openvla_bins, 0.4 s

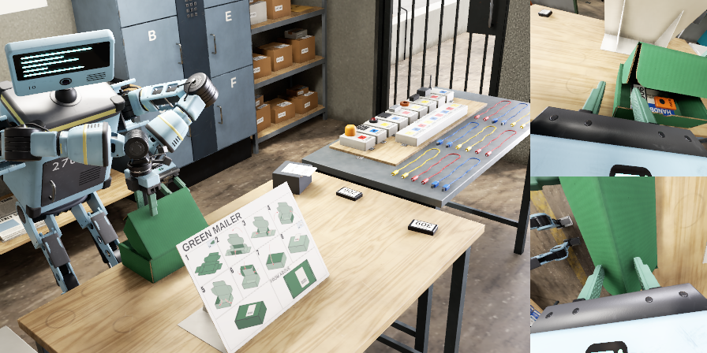R -353 96 1767, 6 90 43, 73 26 -64, 53. L -280 58 1932, 67 62 -40, -70 36 -61, 45. Base. Camera 1021, -5 -90 -44

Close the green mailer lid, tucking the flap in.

124 135 136 102 142 106 110 156 92 144 159 114 155 105 128 128 128
